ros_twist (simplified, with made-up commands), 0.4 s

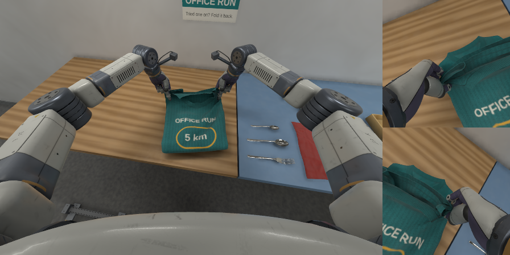R 662 -130 119, -45 26 -85, 88 0 -47, 0, tips 10 43 122, 26 52 124, 7 45 63, -10 43 56, -22 42 51. L 661 107 117, -45 -26 -85, -88 0 47, 0, tips 16 -40 123, 18 -58 124, 7 -45 62, -10 -43 56, -22 -42 51. Base. Head 0 54. Camera 123 0 609, 59 0 -81, 0 -100 0

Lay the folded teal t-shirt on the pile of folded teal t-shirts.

right_twist: {linear: {x: 0.030, y: -0.001, z: -0.037}, angular: {x: 0.00, y: 0.00, z: 0.00}}
right_gripper: {position: 0.000}
right_thumb: {thumb_x: 0.000, thumb_y: 0.000, thumb_z: 0.000}
right_index: {index_x: 0.000, index_y: 0.000, index_z: 0.000}
right_middle: {middle_x: 0.000, middle_y: 0.000, middle_z: 0.000}
right_ring: {ring_x: 0.000, ring_y: 0.000, ring_z: 0.000}
right_little: {little_x: 0.000, little_y: 0.000, little_z: 0.000}
left_twist: {linear: {x: 0.030, y: 0.002, z: -0.038}, angular: {x: 0.00, y: 0.00, z: 0.00}}
left_gripper: {position: 0.000}
left_thumb: {thumb_x: 0.000, thumb_y: 0.000, thumb_z: 0.000}
left_index: {index_x: 0.000, index_y: 0.000, index_z: 0.000}
left_middle: {middle_x: 0.000, middle_y: 0.000, middle_z: 0.000}
left_ring: {ring_x: 0.000, ring_y: 0.000, ring_z: 0.000}
left_little: {little_x: 0.000, little_y: 0.000, little_z: 0.000}
cmd_vel: {linear: {x: 0.000, y: 0.000}, angular: {z: 0.000}}
head: {pan: 0.00, tilt: 0.00}
